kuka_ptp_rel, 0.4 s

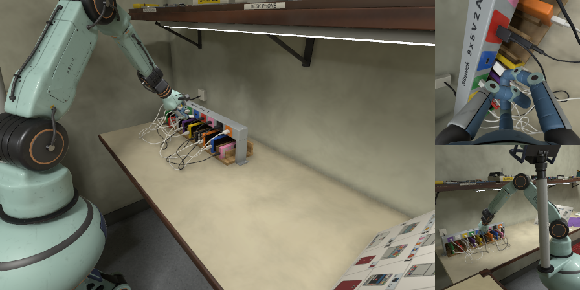R joints -33 29 104 111 -23 98, 550 266 130, 59 0 -81, -81 9 -59, 12, tips 0 29 103, 6 -3 141, -5 -3 141. Torso joints 287. Base. Camera 7 -655 536, 55 70 -46, 79 -62 1

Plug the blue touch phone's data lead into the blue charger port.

PTP_REL {A1 -0.13, A2 -0.16, A3 0.33, A4 -0.38, A5 -0.03, A6 0.51}
GRIP(18.0)
